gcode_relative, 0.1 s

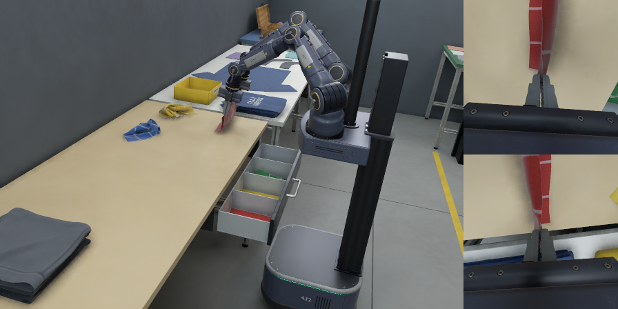R 572 -251 905, 17 2 -98, 98 7 18, 3. L 554 -36 905, 17 1 -99, -98 -7 -17, 2. Base. Camera -50 1929 1633, 25 -87 -42, -95 -31 8

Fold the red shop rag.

T1 G91 G1 X-4.0 Y-0.3 Z-2.7 A0.1 B-1.3 C0.0 S5.2
T2 G91 G1 X-4.4 Y-0.5 Z-2.4 A0.1 B-1.3 C0.0 S0.0
